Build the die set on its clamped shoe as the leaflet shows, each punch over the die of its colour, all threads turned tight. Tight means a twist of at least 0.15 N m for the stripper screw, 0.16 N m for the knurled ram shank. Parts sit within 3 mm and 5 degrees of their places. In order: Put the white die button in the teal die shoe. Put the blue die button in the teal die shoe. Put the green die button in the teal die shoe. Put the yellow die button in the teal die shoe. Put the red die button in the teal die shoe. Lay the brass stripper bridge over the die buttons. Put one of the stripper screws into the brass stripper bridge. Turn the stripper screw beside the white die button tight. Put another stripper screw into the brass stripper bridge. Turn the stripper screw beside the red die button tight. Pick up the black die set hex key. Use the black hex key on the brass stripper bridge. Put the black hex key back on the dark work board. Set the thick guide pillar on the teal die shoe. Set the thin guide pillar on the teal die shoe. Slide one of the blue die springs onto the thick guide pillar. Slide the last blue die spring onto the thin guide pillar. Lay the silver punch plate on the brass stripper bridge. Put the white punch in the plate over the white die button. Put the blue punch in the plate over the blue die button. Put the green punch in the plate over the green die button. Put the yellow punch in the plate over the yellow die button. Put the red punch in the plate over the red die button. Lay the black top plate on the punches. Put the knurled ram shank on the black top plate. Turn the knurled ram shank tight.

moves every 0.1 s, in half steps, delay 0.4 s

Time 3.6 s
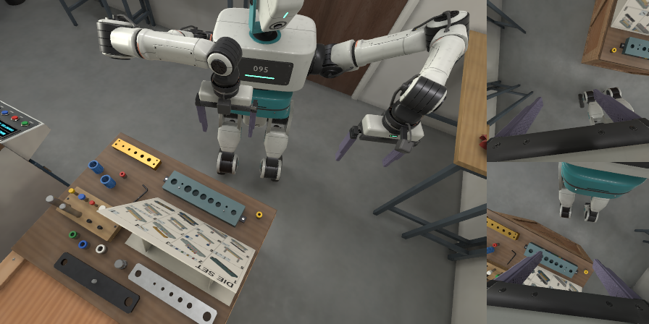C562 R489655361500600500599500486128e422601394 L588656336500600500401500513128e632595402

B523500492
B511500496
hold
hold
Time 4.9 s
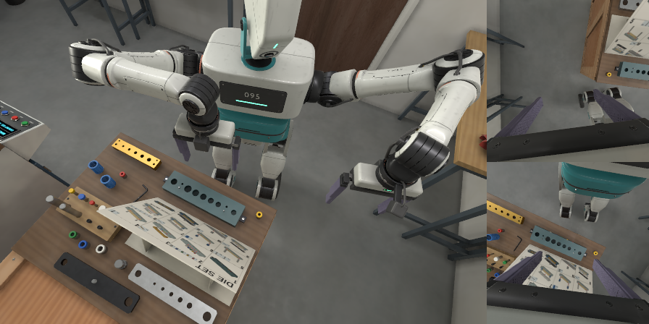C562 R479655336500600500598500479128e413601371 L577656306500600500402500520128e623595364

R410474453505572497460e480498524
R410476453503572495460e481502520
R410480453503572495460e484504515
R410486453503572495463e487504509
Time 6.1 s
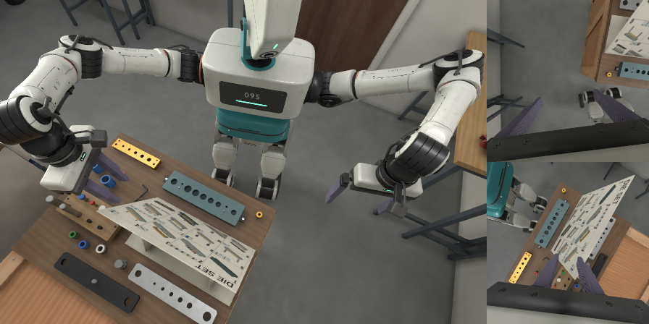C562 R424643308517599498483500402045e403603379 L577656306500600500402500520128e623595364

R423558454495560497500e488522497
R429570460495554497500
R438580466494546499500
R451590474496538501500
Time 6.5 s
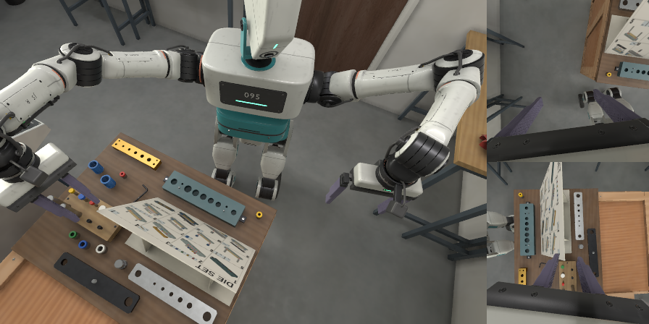C562 R404649297517598486434501425045e401608377 L577656306500600500402500520128e623595364

R462596478496530499500
R473600483496520499500
R482604489498512501500
R491604496498506501500
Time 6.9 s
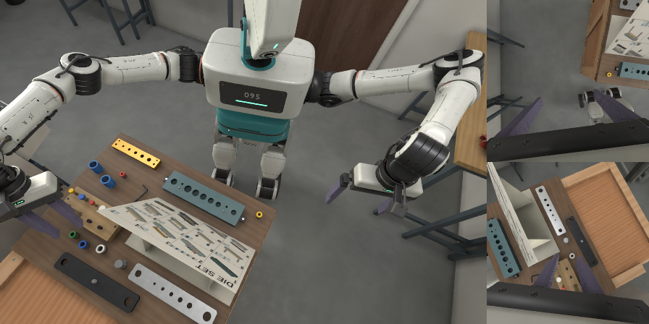C562 R389665289512597477410500456045e398614377 L577656306500600500402500520128e623595364

R496604499e486534505
R500604500
R500598500500500500500
R500578500
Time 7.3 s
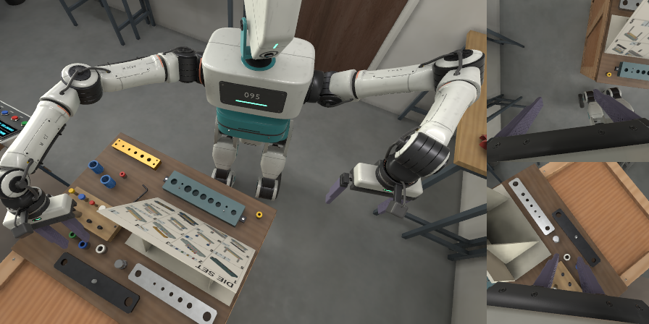C562 R384688286508596474405500469045e393623377 L577656306500600500402500520128e623595364

R500554500
R500526500
hold
R500500500
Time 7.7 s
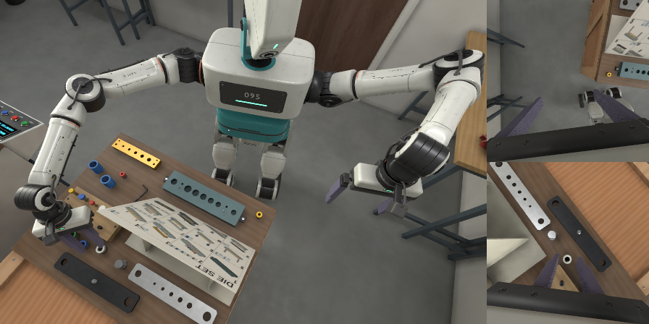C562 R384710286508596474405500469045e391631377 L577656306500600500402500520128e623595364

hold
R500502500
R500514498
R500528498
R499534498
R499530498
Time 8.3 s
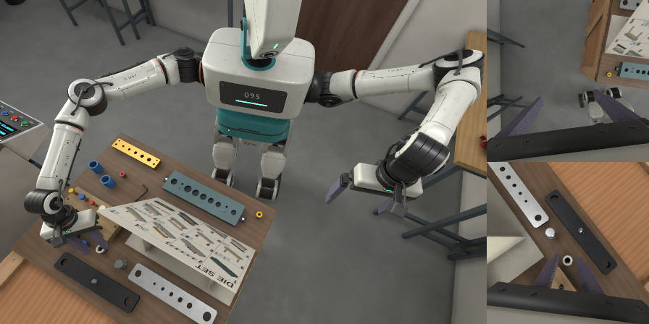C562 R384715286508596474405500469045e391635376 L577656306500600500402500520128e623595364

R500516498
hold
R500500498
R500500500500500500460
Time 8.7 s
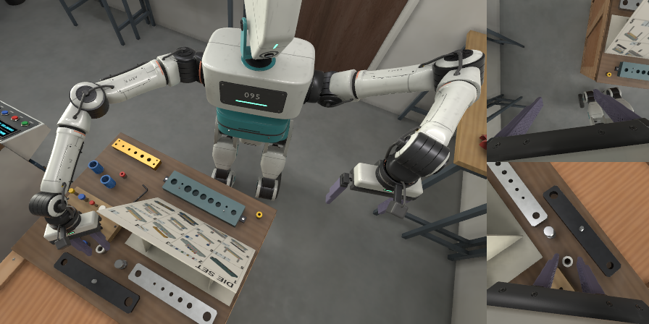C562 R384720286508596474405500469045e392637375 L577656306500600500402500520128e623595364

R500500500500500500460
R500500500500500500460
hold
R500500500500500500462
hold
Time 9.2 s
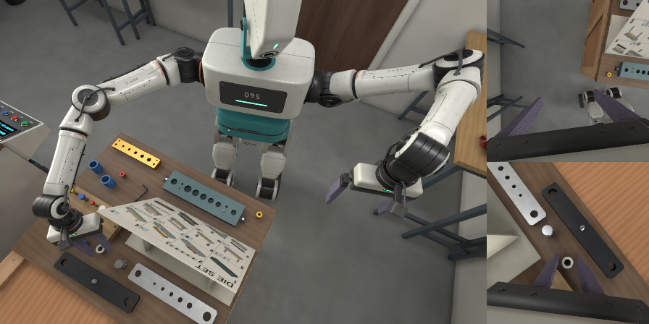C562 R384722286508596474405500469045e392639375 L577656306500600500402500520128e623595364

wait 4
R500476500
R500448500
R502420500
R503402503
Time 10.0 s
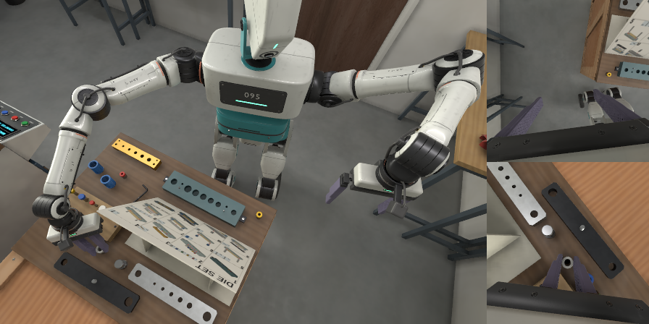C562 R384722286508596474405500469027e392639375 L577656306500600500402500520128e623595364

R505394503e502450509
R505394505500498498500e506450508
R509394506500496498500
R512396509500496498500
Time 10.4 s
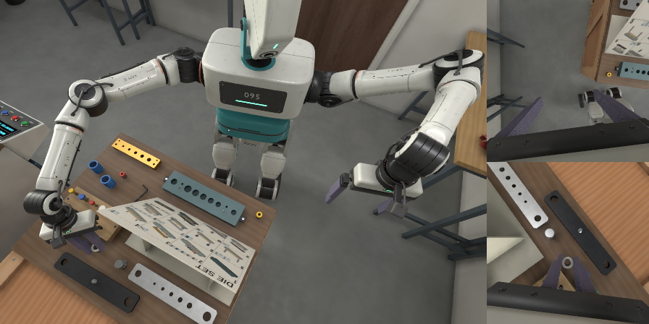C562 R384712286508596474405500469027e392634376 L577656306500600500402500520128e623595364

R516396512502496499500
R519396515502494499500
R526400519501490496500
R533404525501488496500
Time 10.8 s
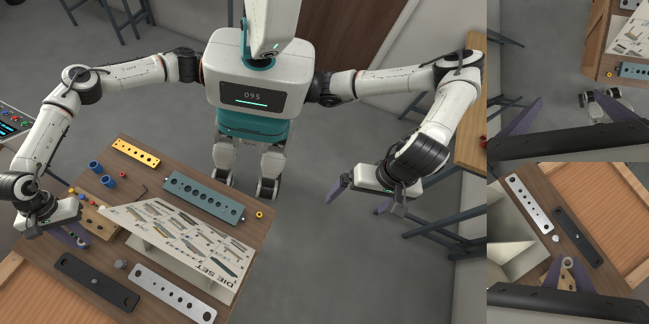C562 R385689287509596474405500468027e392624379 L577656306500600500402500520128e623595364

R545412534503486497500
R559426545503482495500
R571452556504478491500
R579482565506474491500e482490541
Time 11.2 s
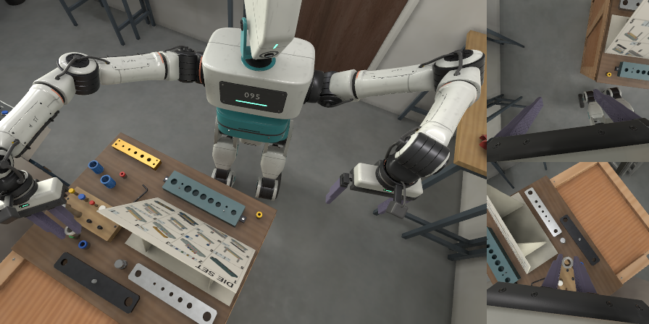C562 R389666290512596475407502463027e395615380 L577656306500600500402500520128e623595364

R581514565506472491500e475502541
R579536565506474491500e473516537
R574554559506476491500e474524531
R571564556506476491500
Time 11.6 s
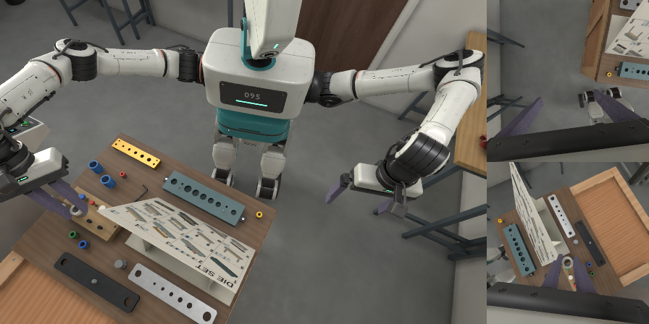C562 R402650300519596479413506451027e394609385 L577656306500600500402500520128e623595364

R565572553508478492500
R562578550508480494500
R558580547505480495500
R555580546505482495500
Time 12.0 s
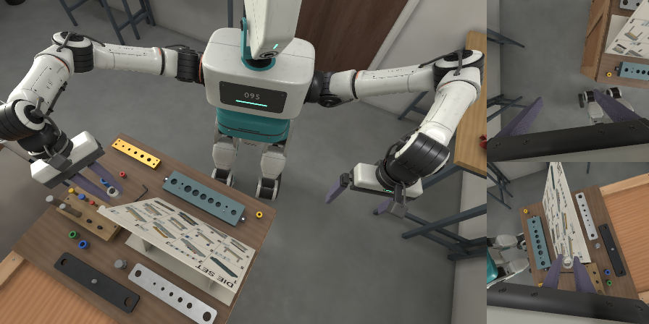C562 R419656313527595487425513436027e389612394 L577656306500600500402500520128e623595364

R551582543505482495500e491522502
R548586540505484495500e495520497
R546588540505484495500e496524493
R544588540505484497500e497526489
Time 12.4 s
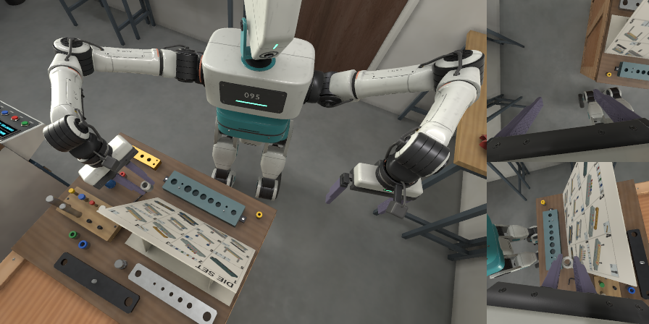C562 R433673324532595496437519425027e385618397 L577656306500600500402500520128e623595364

R541588535505486497500e500524482
R536586529503488497500
R524570520502492499500
R512550511
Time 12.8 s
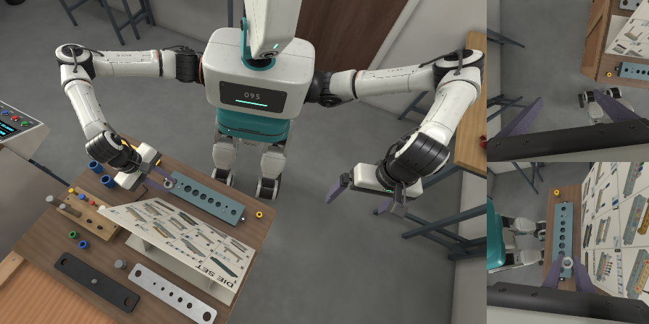C562 R444692334536593505448524418027e383624396 L577656306500600500402500520128e623595364

R505526503
hold
R500498500
hold
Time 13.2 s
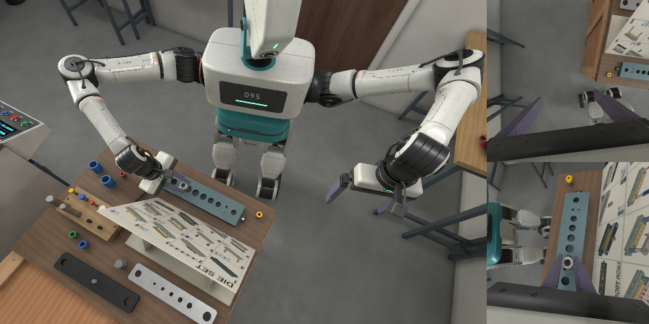C562 R451710340536593511456527415027e384629392 L577656306500600500402500520128e623595364

hold
hold
R500506500
R500512500
R500512500
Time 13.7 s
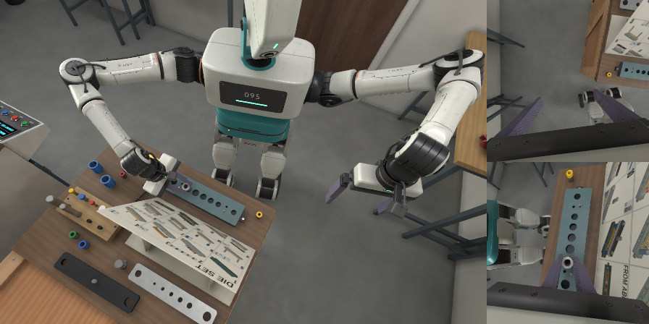C562 R452714341536593511456527415027e384630391 L577656306500600500402500520128e624595364

R500506500
R498504500
R499502498
R499502496
R499500496498500501500
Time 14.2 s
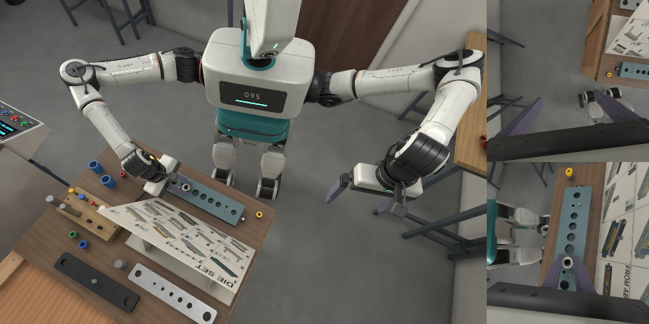C562 R452716341536593511456527415027e384631390 L577656306500600500402500520128e623595364

R498502500486500507500
R500502502472500514500
R501502504467500517500
R501502504470500515500
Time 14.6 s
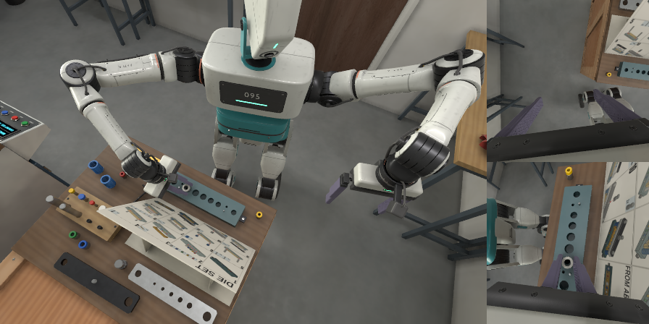C562 R452716341536592511456528415027e384631390 L577656306500600500402500520128e623595364

R501500502482500508500
hold
hold
R500506500
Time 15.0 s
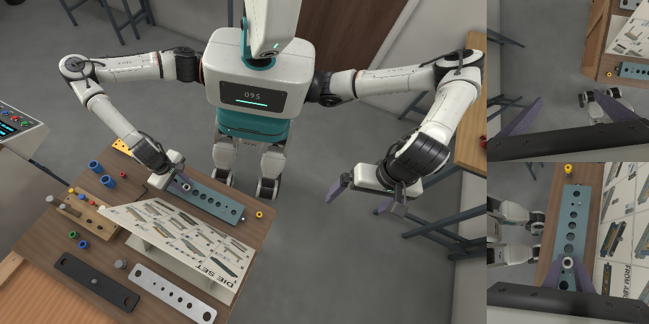C562 R452717341528596495454509412027e382630395 L577656306500600500402500520128e624595364

R502510500
R500512500
R500512500
R500510500
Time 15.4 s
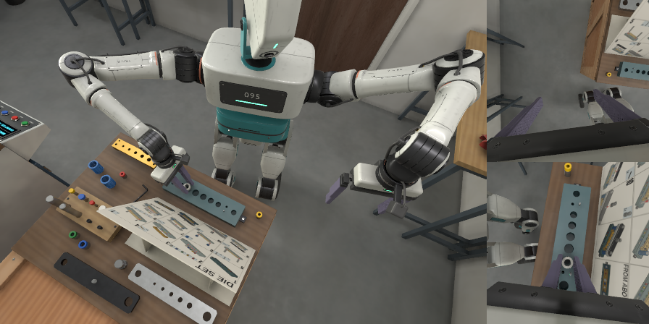C562 R453717342525596487454500411027e381630397 L577656306500600500402500520128e623595364

R500506500
hold
hold
R500502500500500500510
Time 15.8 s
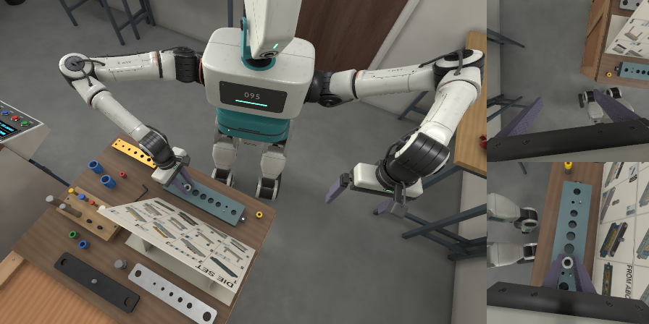C562 R453719342525596487454500411027e382631396 L577656306500600500402500520128e623595364

hold
hold
hold
hold
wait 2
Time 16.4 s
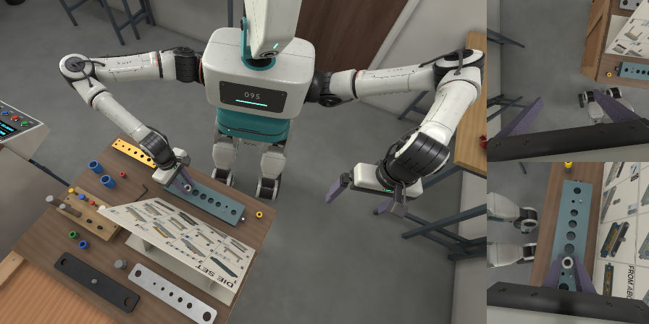C562 R453720342525596487454500411027e382631396 L577656306500600500402500520128e623595364

hold
R497478503500502500500
R490456506500506500506
R469446509500516500500
R447448514500528500500
R433454506500534500500
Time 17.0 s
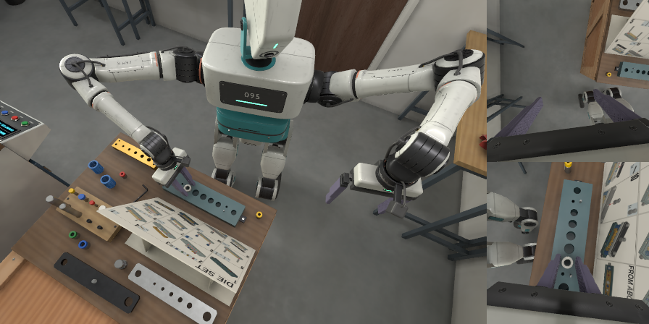C562 R453720342525596487454500411037e382631396 L577656306500600500402500520128e623595364

R427462497500536500500
R420470482502536500500
R414474471502534500500
R411478460500534502500
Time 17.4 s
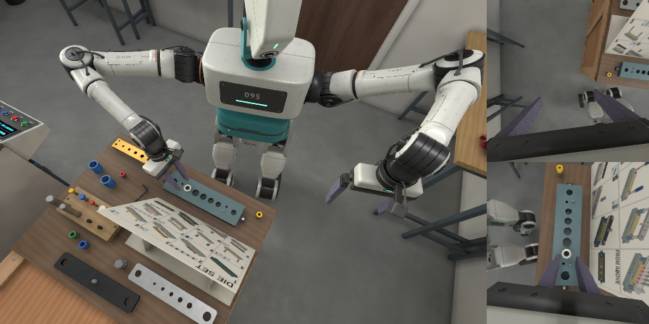C562 R446709344523596484443500418037e379631407 L577656306500600500402500520128e623595364

R411482452500534502500e502490500
R413488444500530502500
R414490440500528502500
R417496436500528500500
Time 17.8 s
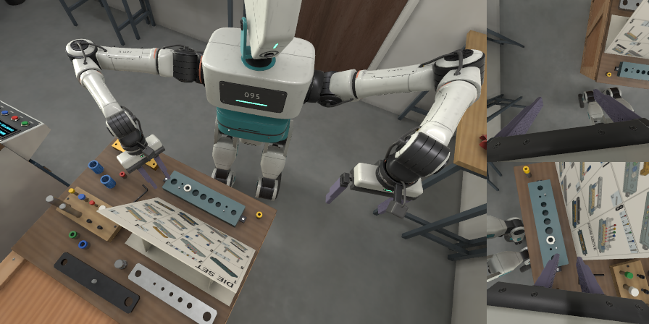C562 R429702340518596479423500436043e377635419 L577656306500600500402500520128e624595364

R418498433500526500500
R420502431500524502500
R422506430500522502500
R425510428500522502500
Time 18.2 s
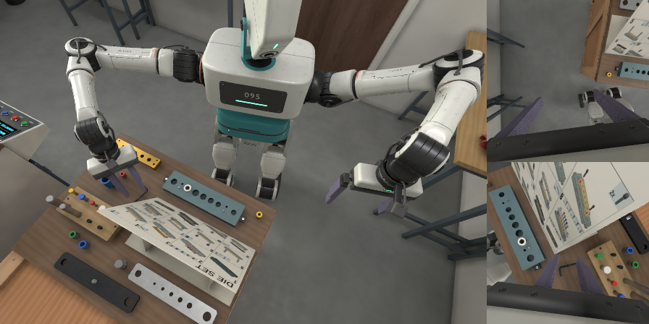C562 R409699329512596475410500456043e377633417 L577656306500600500402500520128e623595364

R425514426500520502500
R428520425498518501500e524498426
R432528426498518501500e530506421
R436540433499518504500e534518422
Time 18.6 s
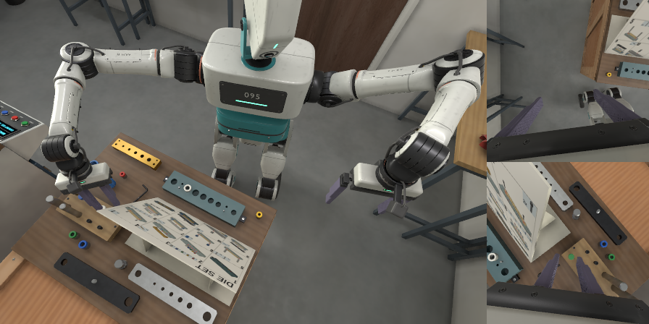C562 R391699314508596474404501473043e379630406 L577656306500600500402500520128e623595364

R446550442498514501500
R464552460498508501500
R482546479500504502500
R496526491
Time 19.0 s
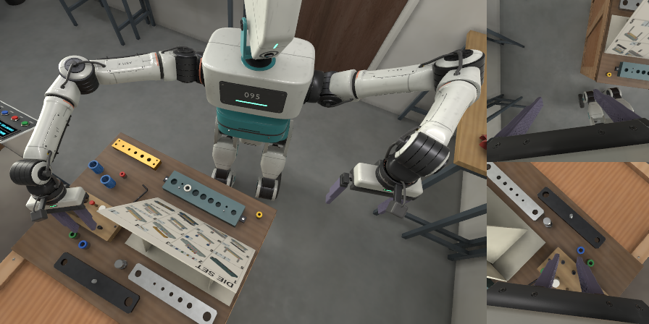C562 R375703298504596473401501488043e385629390 L577656306500600500402500520128e623595364

hold
hold
hold
R500516500
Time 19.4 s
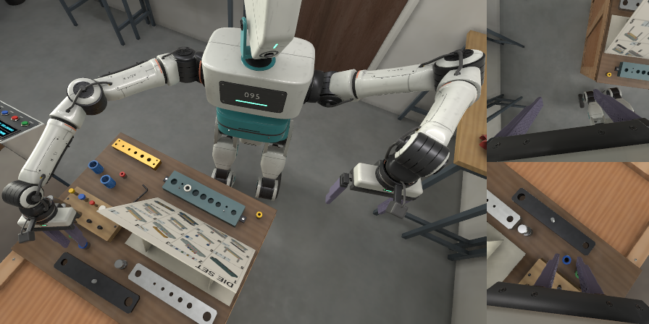C562 R367714289502596473400501495043e391636377 L577656306500600500402500520128e624595364

R502532500
R504538501
R504532501
R502518500
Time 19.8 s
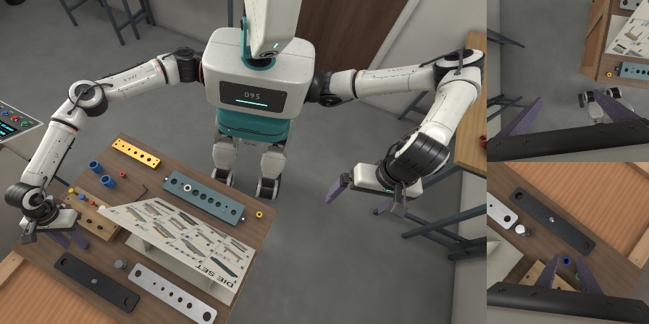C562 R367715289501596473400500495043e391637377 L577656306500600500402500520128e624595364

hold
hold
R500500502500500500460
R500500500500500500460
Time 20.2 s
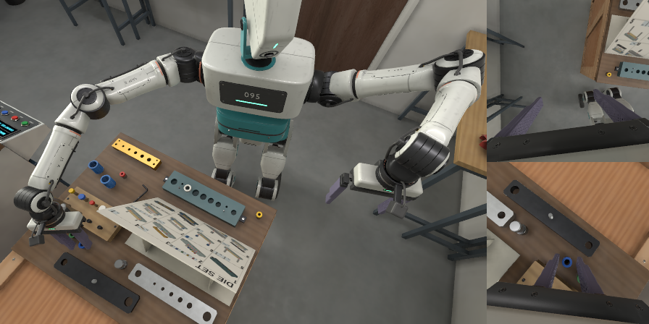C562 R367722289501596473400500495043e391640377 L577656306500600500402500520128e624595364

R500500500500500500460
R500500500500500500465
hold
hold
R500500500
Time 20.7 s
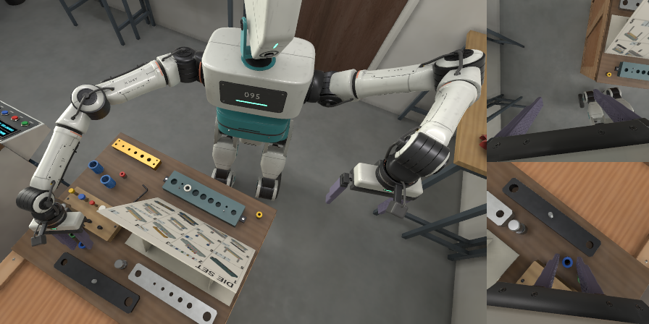C562 R367722289501596473400500495035e391640377 L577656306500600500402500520128e623595364

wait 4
R502476500
R505450505
R516426518500496500500
R531416532500492498500
R548420547501488496500
